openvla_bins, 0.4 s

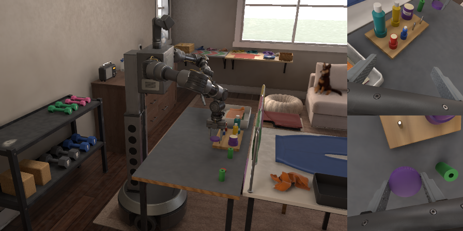R 255 138 1854, -1 93 37, 95 13 -29, 58. L 283 -88 2224, 18 86 -47, -97 8 -22, 107. Base. Camera 906, 1 -93 -36

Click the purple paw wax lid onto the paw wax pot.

177 107 149 128 128 128 112 128 128 128 128 128 128 249 128 128 128
